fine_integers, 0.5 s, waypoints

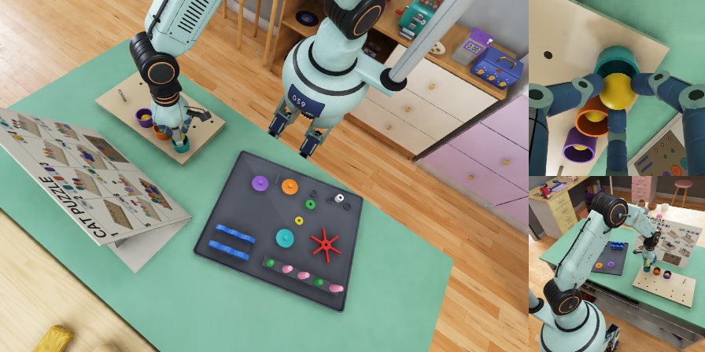R 472 -208 89, 0 -1 -100, 100 -10 0, 27, tips 0 -21 146, 19 11 146, -19 11 146. Base. Camera 697 154 688, -41 -13 -90, -57 81 14
47205,-20764,8900,23237,21031,-41,2730,0,-2105,14610,1902,1119,14592,-1885,1103,14620,0,0,0

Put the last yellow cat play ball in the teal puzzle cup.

47178,-20766,7167,23243,21033,-50,1351,0,-2057,14560,1804,1069,14542,-1786,1055,14571,-1,1,0
